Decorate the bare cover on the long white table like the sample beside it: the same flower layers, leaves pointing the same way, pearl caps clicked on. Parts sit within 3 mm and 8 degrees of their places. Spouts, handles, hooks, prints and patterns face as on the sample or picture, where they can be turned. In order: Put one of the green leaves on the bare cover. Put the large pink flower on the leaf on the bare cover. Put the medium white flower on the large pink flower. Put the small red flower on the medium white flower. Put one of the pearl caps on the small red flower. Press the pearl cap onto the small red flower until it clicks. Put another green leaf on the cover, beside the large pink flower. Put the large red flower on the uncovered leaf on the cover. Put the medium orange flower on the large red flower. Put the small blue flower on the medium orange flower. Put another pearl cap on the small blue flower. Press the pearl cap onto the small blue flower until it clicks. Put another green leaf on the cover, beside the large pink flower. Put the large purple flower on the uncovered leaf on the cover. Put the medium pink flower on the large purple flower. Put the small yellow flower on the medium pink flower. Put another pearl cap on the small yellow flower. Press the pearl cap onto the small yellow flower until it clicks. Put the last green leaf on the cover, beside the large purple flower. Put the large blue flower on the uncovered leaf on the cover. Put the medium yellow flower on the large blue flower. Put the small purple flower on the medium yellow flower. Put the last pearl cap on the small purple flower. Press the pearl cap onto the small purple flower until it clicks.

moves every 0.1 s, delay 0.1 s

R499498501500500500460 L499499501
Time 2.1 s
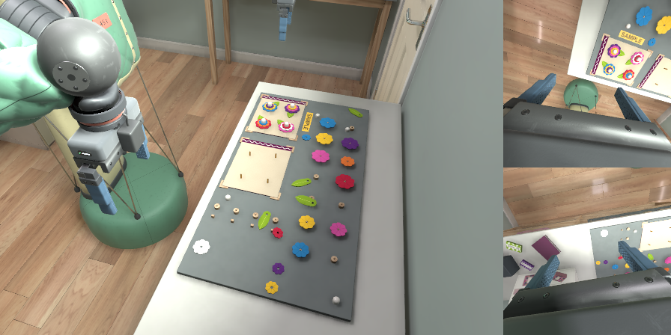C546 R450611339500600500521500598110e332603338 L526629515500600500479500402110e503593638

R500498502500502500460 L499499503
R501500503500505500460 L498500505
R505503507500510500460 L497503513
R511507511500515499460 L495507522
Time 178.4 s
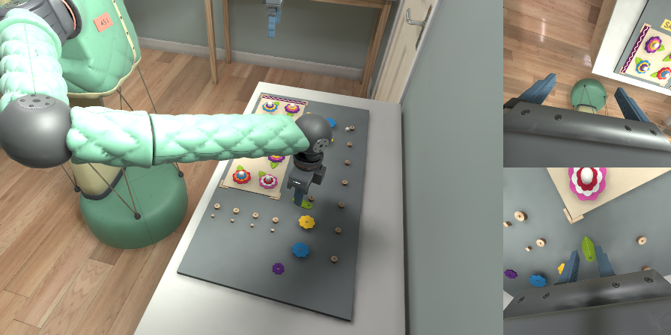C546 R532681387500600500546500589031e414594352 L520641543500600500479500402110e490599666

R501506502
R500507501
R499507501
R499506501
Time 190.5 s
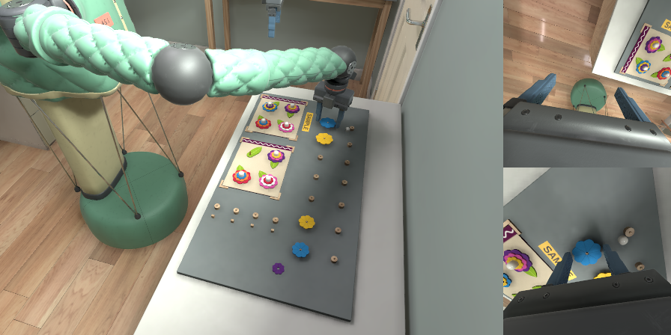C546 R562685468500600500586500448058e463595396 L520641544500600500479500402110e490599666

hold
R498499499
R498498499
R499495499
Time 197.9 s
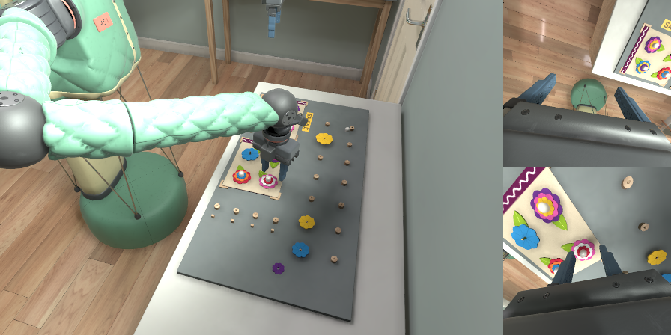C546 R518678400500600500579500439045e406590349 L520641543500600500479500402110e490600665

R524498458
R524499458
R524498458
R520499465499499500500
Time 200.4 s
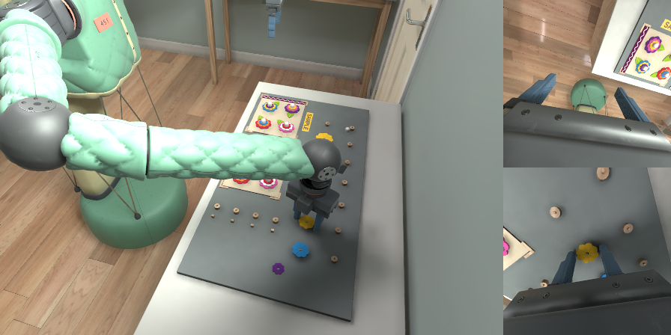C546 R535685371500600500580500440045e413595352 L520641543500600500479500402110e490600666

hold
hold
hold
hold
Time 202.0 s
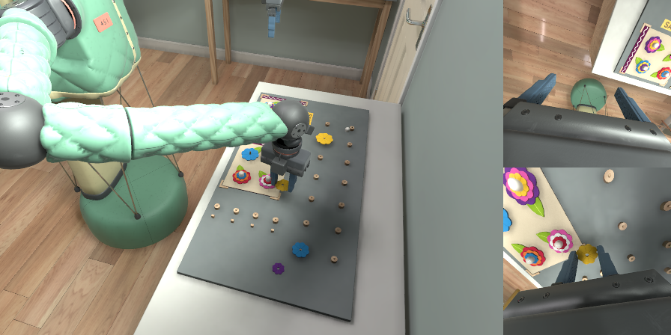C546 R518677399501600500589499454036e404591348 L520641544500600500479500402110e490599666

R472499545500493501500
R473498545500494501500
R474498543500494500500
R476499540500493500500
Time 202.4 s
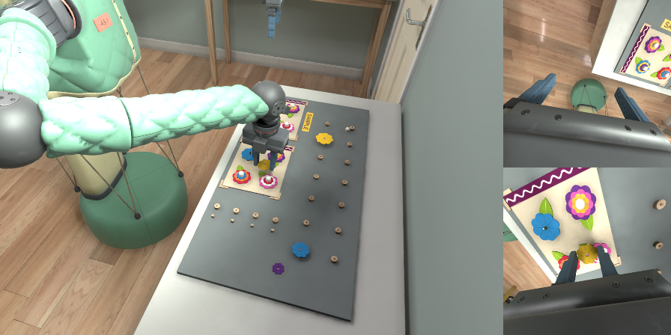C546 R506678417500600500593499463036e404590348 L520641544500600500479500402110e490600665

R481500531501493500500e509499504
R487501521501494500500
R493501511500495500500
hold
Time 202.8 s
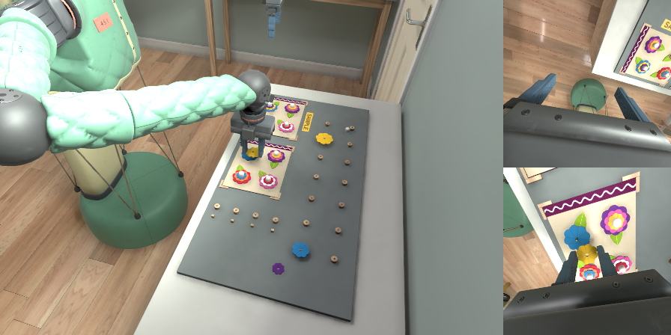C546 R500678426501600500596499472036e405590349 L520641544500600500479500402110e490600665

R499499501
hold
hold
R499498501500499500500
hold
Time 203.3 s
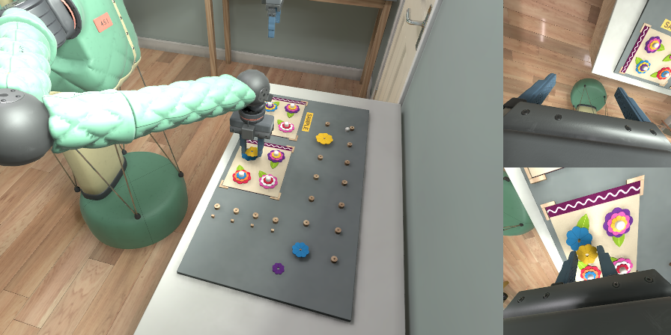C546 R500679426500600500596500473036e405590349 L520641544500600500479500402110e490600665

hold
R499500504
R498501508
R497501511
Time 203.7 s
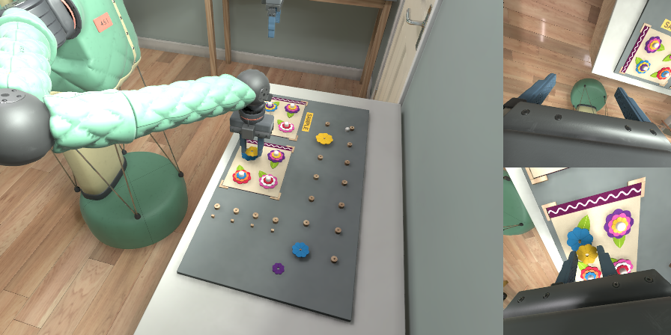C546 R500679428500600500596500473036e406590349 L520641544500600500479500402110e490600665

R496502512
R496503510
R497504507
R498505504
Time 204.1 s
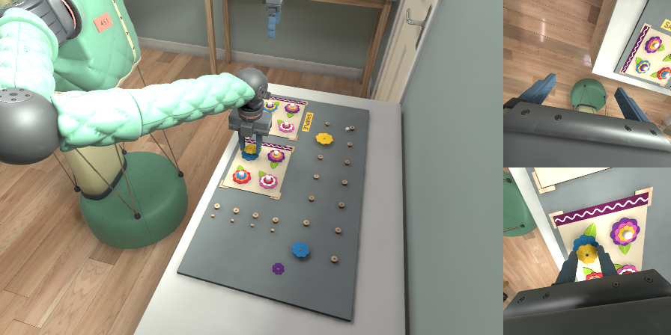C546 R499681432500600500596499473036e408590350 L520641544500600500479500402110e490600665

R499506502
R499504501
R499502500
R499501500
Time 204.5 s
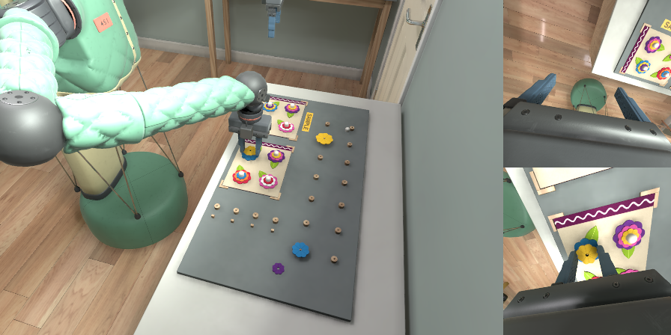C546 R499683432500600500596500473036e409591350 L520641544500600500479500402110e490600665

R499501501
R499501501
R499501501500500500508
hold
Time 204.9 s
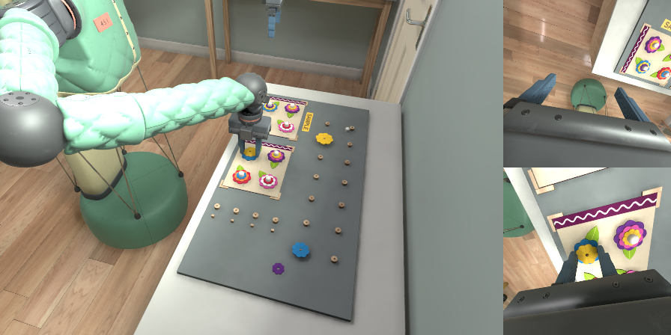C546 R499684432500600500596500473036e409592350 L520641544500600500479500402110e490600665

hold
hold
hold
hold
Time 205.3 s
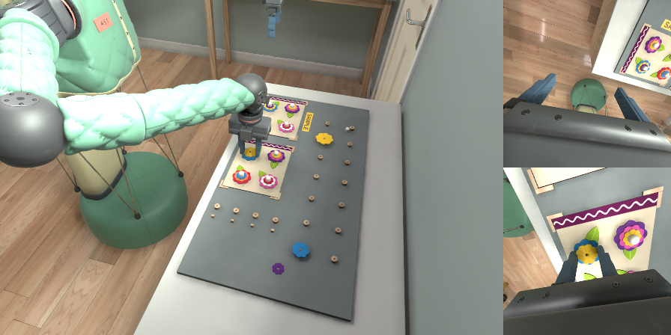C546 R499684432500600500596500473044e409592350 L520641544500600500479500402110e490600665

hold
hold
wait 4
R500495500
R500491500
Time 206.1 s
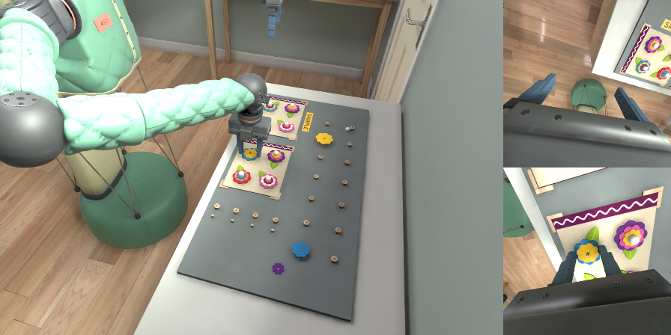C546 R499684432500600500596500473044e409592350 L520641544500600500479500402110e490600665

R499487500
R499485499500501500500e504494503
R500486492500503500500
R502489483500505500490
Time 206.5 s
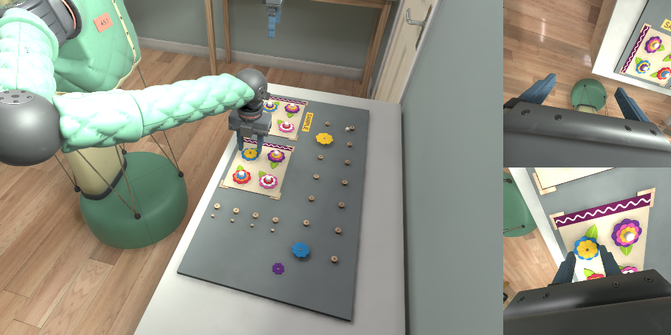C546 R499679431500600500596500472044e407589350 L520641544500600500479500402110e490599665

R504494470500506500500
R507496458500507500500
R508498450500507500500e486505494
R508499447500507500500e485502494
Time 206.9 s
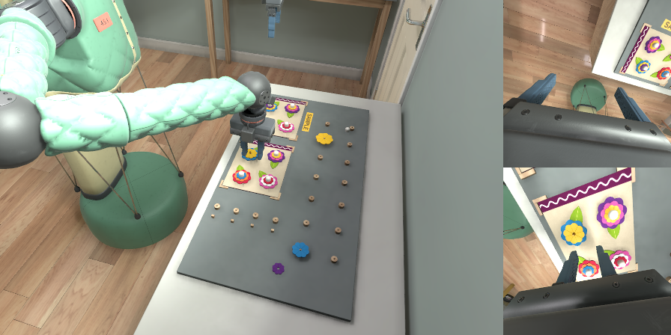C546 R502677417500600500593500464034e399591346 L520641544500600500479500402110e490600665

R509498446500507500500
R509498446499507500500
R509498446499508500500
R509499448500507500500e495502498
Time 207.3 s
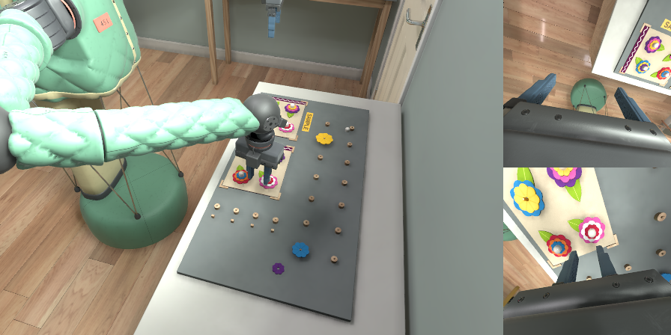C546 R506678394500600500589500454034e392593344 L520641544500600500479500402110e490600665

R509498446500507500500
R509497446499507500500
R508498447499508500500
R509498447499508499500
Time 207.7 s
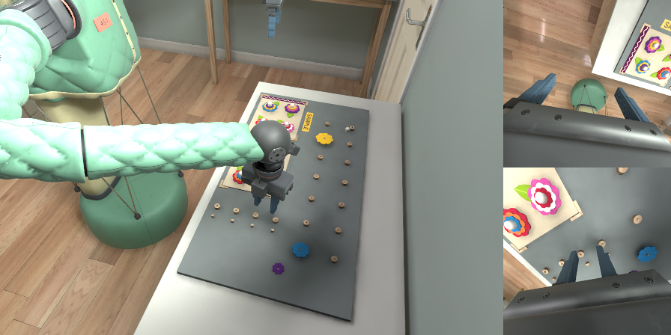C546 R510678371499600501584501445034e389594343 L520641543500600500479500402110e490600666

R508498447499507499500e508502502
R508499449499507500500e511502503
R507500456499507500500e514502504
R506502465499507500500
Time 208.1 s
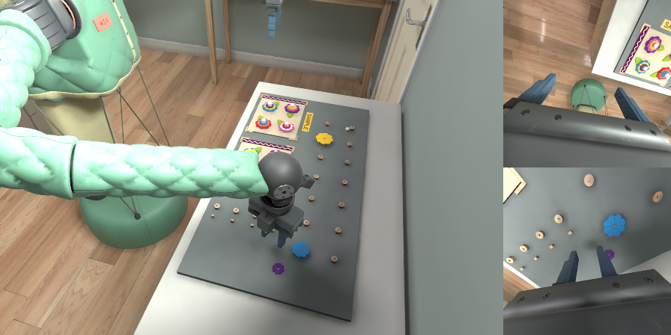C546 R514678349500600501577501436034e390595343 L520641543500600500479500402110e490599666

R504503477499507500500
R502504490500506500500
R499504497500505499500
R499502500499504499500
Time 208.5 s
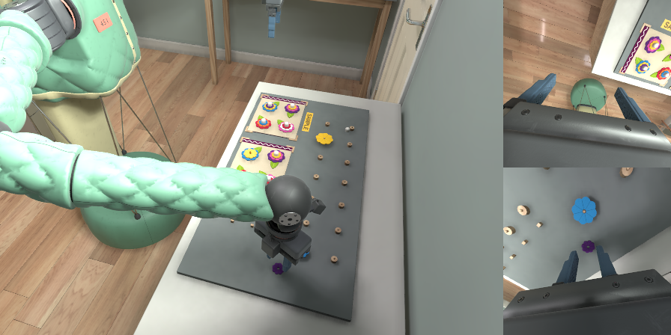C546 R515680340499600501571501429034e391596343 L520641543500600500479500402110e490600666

R499500501
hold
hold
hold
R499498501
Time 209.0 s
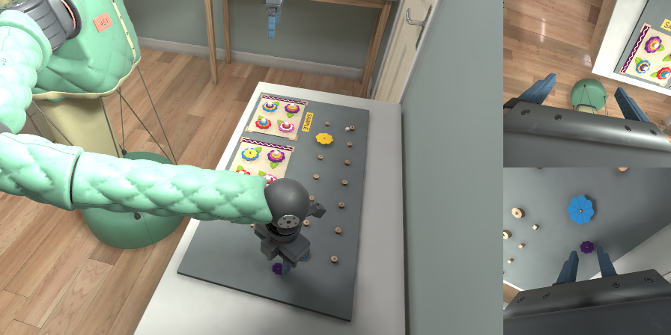C546 R515681340500600500569500427034e391596343 L520641543500600500479500402110e490600666

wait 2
R500503501
R500508501
R500510502
R499509501
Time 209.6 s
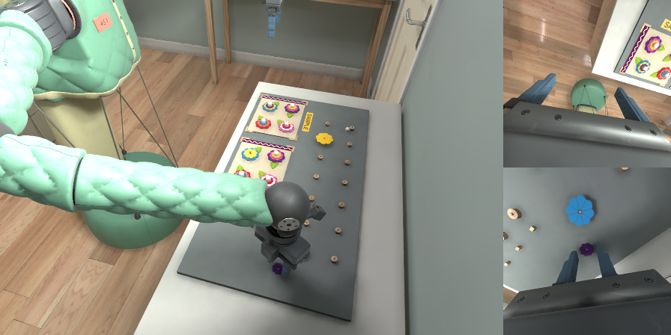C546 R516685340500600500569500427034e392597343 L520641543500600500479500402110e490600666

R499505501
R499502501
hold
hold
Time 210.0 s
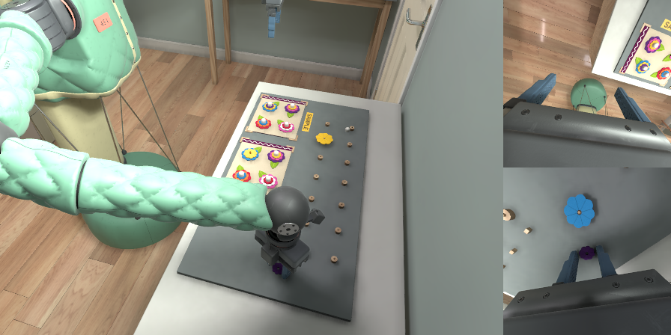C546 R516687340500600500569500427034e392598343 L520641543500600500479500402110e490600666

R499498501500500500490
hold
hold
hold
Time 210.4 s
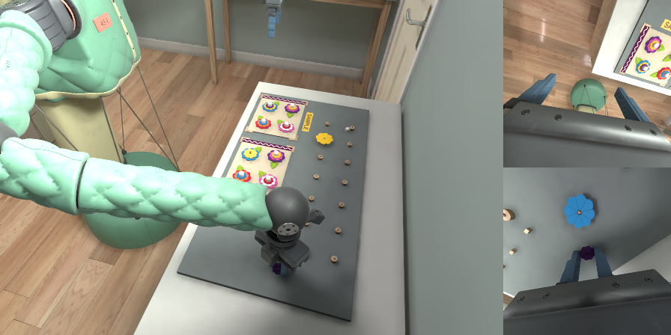C546 R516687340500600500569500427027e392598343 L520641543500600500479500402110e490600666

hold
R499495501
R499492501
R499487501
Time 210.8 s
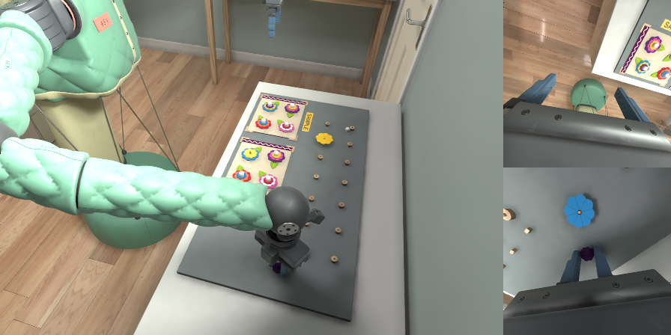C546 R516686340500600500569500427026e392598343 L520641543500600500479500402110e490600666

R499484502500499500500
R498483507
R497484514500499500500e506495502
R495486526500499500500e505494502
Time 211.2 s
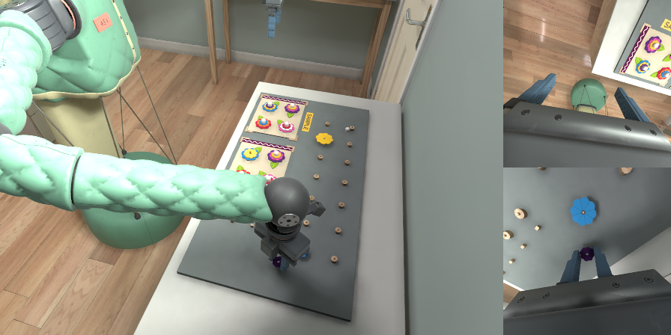C546 R515680343500600500570500428026e390596343 L520641543500600500479500402110e490599666

R492490539500498500500e505494502
R490494549500498500500
R489496555500498500500
R488498558500498500500
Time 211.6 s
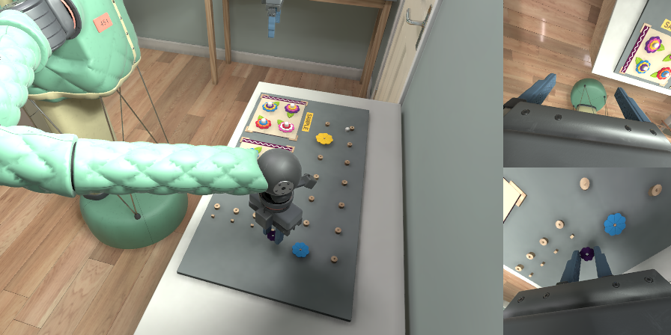C546 R511678362500600500572500430026e388594342 L520641544500600500479500402110e490600666

R488499558500498501500
R488498559501498501500e515495505
R488498559501498500500
R489497559500498500500
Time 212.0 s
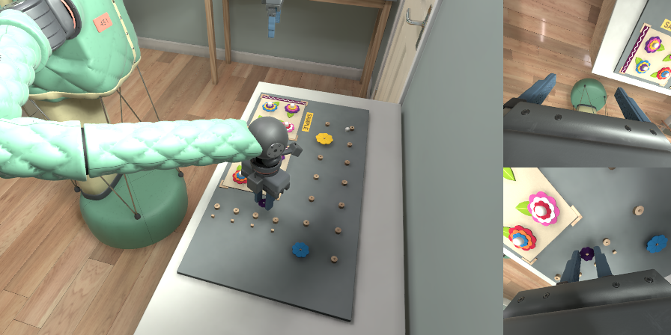C546 R507677386500600500574500432026e390592343 L520641543500600500479500402110e490600666

R488499557500498500500
R488499559501497500500e523497508
R488499558e526495510
R489498555500498500500e528496511
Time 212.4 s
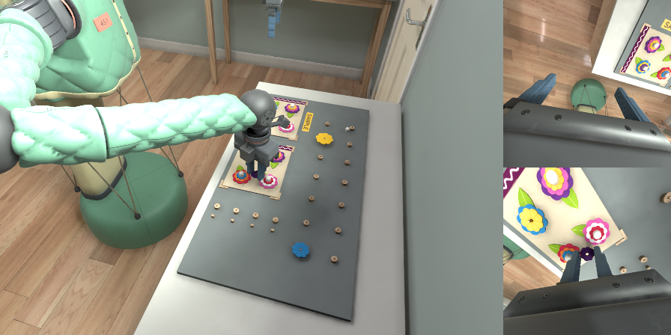C546 R502678410500600500576500435026e397590346 L520641543500600500479500402110e490600665

R489499551500498500500e527497511
R492500538500498500500
R494501526501498500500
R497501514
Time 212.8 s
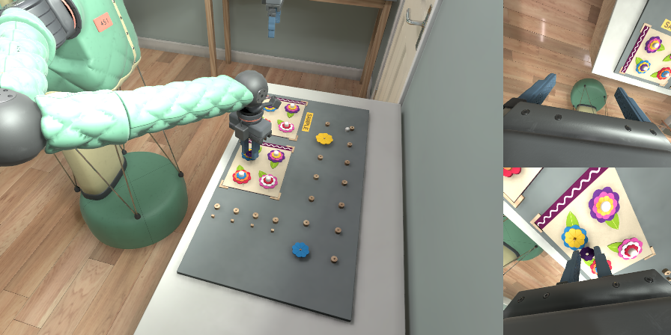C546 R499678426500600500578500437026e404589349 L520641544500600500479500402110e490600665

R498500506500499500500
R499499502500499500500
hold
hold
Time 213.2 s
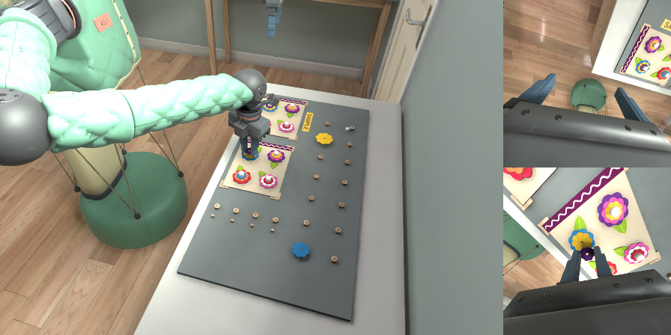C546 R498679428500600500578500438026e405590349 L520641544500600500479500402110e490600665

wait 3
R500500505
R501501509
R501504511
R501505509500501500500
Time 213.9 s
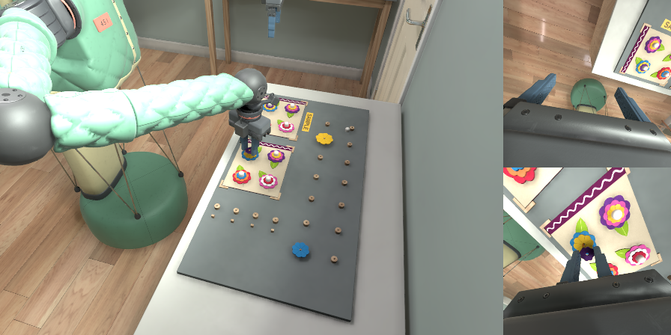C546 R499680430500600500578500438026e407590350 L520641544500600500479500402110e490600665

R500505505
R499504502
R498503501
R499502501
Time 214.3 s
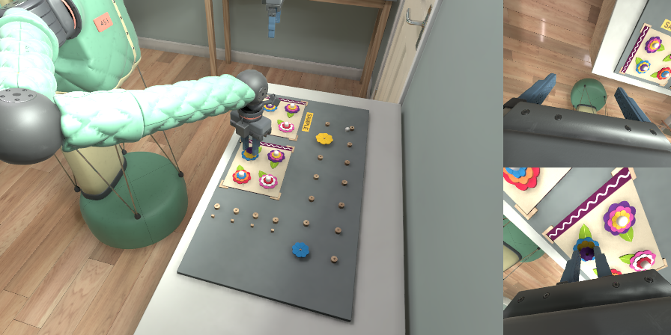C546 R499682432500600500578500437026e409591350 L520641544500600500479500402110e490600665

R499502501
R499502501500500500507
hold
hold
